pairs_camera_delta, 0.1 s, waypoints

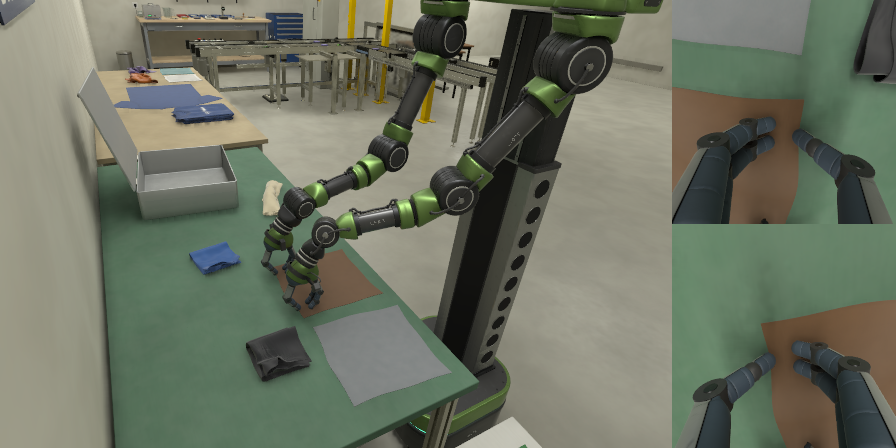R -175 144 1312, -1 85 52, 90 -22 38, 18, tips 0 -18 144, 12 17 146, -12 17 146. L -92 227 1178, -1 85 53, -89 24 -40, 18, tips 0 18 144, 12 -17 146, -12 -17 146. Base. Camera 817, 4 -86 -51

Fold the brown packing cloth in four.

R: position x=+4 y=+2 z=+4 rotation rx=+0.2 ry=+0.1 rz=-0.3 grip=-18 thumb thumb_x=+0 thumb_y=+19 thumb_z=-7 index index_x=+0 index_y=-16 index_z=-5 middle middle_x=+0 middle_y=-16 middle_z=-5 | L: position x=+5 y=+2 z=+3 rotation rx=+0.1 ry=-0.2 rz=-0.5 grip=-18 thumb thumb_x=+0 thumb_y=-19 thumb_z=-7 index index_x=+0 index_y=+16 index_z=-5 middle middle_x=+0 middle_y=+17 middle_z=-5 | base forward=-1 left=+0 turn_left=+0.0
